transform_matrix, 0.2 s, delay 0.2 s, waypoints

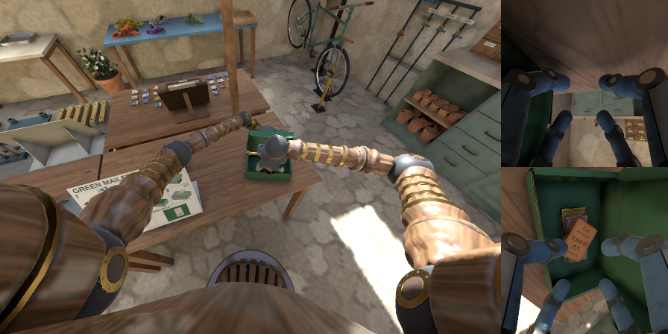R 622 -38 947, 47 1 -88, 64 -69 33, 68, tips 0 -44 179, 44 0 179, 0 44 179, -44 0 179. L 809 -98 850, -1 -74 -67, 71 47 -53, 60, tips 0 40 179, 39 0 179, 0 -40 179, -39 0 179. Base. Camera 110 7 1626, 56 6 -83, 10 -99 0
right matrix: 0.606 0.642 0.470 0.622 0.722 -0.692 0.014 -0.038 0.335 0.331 -0.882 0.947; gripper: 0.068; thumb: 0.000 -0.044 0.179; index: 0.044 0.000 0.179; middle: 0.000 0.044 0.179; ring: -0.044 0.000 0.179
left matrix: -0.708 0.706 -0.006 0.809 0.475 0.470 -0.744 -0.098 -0.523 -0.529 -0.668 0.850; gripper: 0.060; thumb: 0.000 0.040 0.179; index: 0.039 0.000 0.179; middle: 0.000 -0.040 0.179; ring: -0.039 0.000 0.179
base: 0.000 0.000 0.000

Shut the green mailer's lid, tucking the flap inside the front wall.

right matrix: 0.606 0.642 0.470 0.611 0.722 -0.692 0.014 -0.039 0.335 0.331 -0.882 1.025; thumb: 0.000 -0.043 0.179; index: 0.043 0.000 0.179; middle: 0.000 0.043 0.179; ring: -0.043 0.000 0.179
left matrix: -0.704 0.711 -0.011 0.809 0.481 0.465 -0.743 -0.098 -0.523 -0.528 -0.669 0.850; index: 0.040 0.000 0.178; middle: 0.000 -0.041 0.178; ring: -0.040 0.000 0.178
base: 0.000 0.001 -0.001
